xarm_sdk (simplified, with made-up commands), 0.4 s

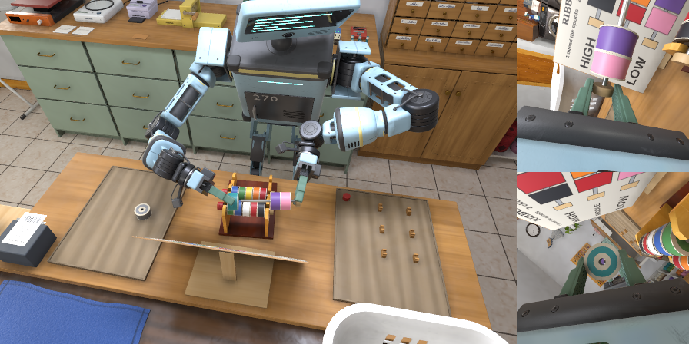R 625 -76 205, 27 92 -29, -57 -10 -82, 49. L 590 111 206, 92 -10 -39, -40 -10 -91, 30. Base. Camera 1198 96 955, -68 -11 -73, -16 99 0
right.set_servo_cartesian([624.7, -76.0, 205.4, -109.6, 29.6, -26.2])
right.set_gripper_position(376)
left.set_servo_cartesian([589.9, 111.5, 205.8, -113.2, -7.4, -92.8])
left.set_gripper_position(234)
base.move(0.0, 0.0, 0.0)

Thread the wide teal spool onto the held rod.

right.set_servo_cartesian([624.6, -76.3, 205.2, -109.6, 29.5, -26.2])
right.set_gripper_position(299)
left.set_servo_cartesian([592.1, 102.9, 206.2, -113.1, -7.4, -92.8])
left.set_gripper_position(1)
base.move(0.0, -0.1, 0.0)
